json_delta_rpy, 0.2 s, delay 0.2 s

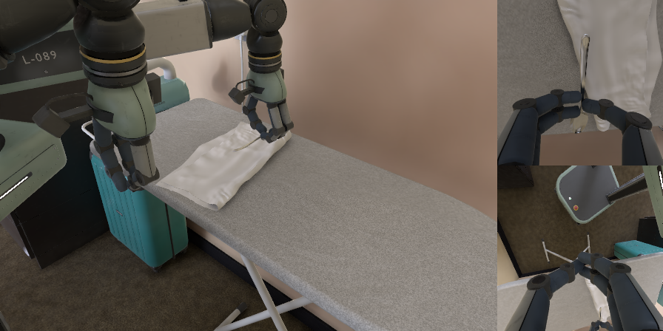R 382 133 1062, -13 11 -99, -84 52 17, 0, tips 0 -4 144, 12 5 146, -12 4 146. L 494 455 964, 3 6 -100, -80 60 1, 0, tips 0 11 130, 12 -6 130, -12 -7 131. Camera 610 -202 1338, -19 81 -56, 97 23 0

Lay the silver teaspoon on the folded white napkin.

{"left": {"position": {"x": -23.9, "y": 8.9, "z": -22.3}, "rotation": {"roll": 0.1, "pitch": -0.2, "yaw": 5.2}}}
